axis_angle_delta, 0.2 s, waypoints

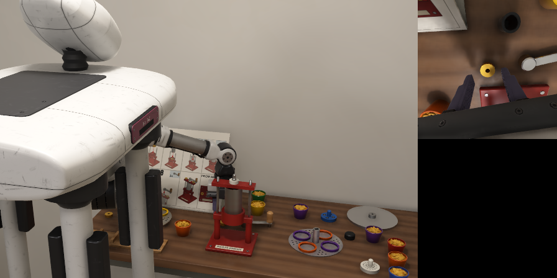R 774 -204 45, 0 0 -100, 16 -99 0, 48. Base. Camera -791 -505 874, 92 21 -33, 23 -97 1

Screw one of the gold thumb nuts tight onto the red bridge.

position: 0.1 0.0 -1.6; rotation: 0.05 -0.10 -0.99 0.1
base: 0.0 0.0 0.0
